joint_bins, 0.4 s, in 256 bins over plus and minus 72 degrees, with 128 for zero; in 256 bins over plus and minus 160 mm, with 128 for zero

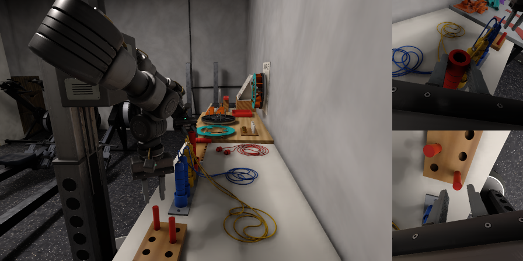R joints 88 60 -124 133 -63 -24 -137, 316 -368 129, -1 0 -100, -91 -42 1, 33. L joints 44 48 -97 126 10 -19 -136, 393 49 186, 40 -85 -34, -91 -42 0, 32. Torso joints 835. Base. Camera 473 -924 474, -6 96 -26, 100 5 -2

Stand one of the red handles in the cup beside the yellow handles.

128 128 128 128 128 128 128 76 127 126 124 122 133 133 125 62 128 128 128 128
